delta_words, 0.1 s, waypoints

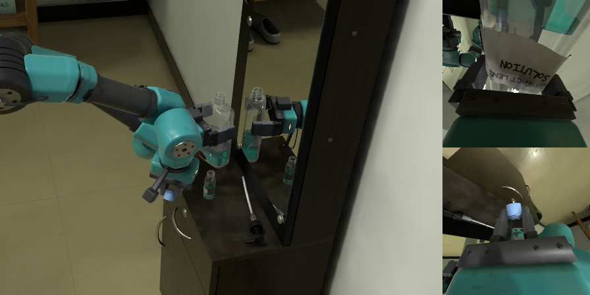R -17 1130 1220, -4 98 20, -96 -10 28, 22. L 86 1128 1477, 86 0 52, -52 0 86, 94. Camera 1254, 5 63 77, 100 -8 0

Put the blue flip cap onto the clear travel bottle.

R left 4 up 1 near 3 ccw 5 tipleft 1 close 6 L left 1 near 2 tipaway 1 cw 1
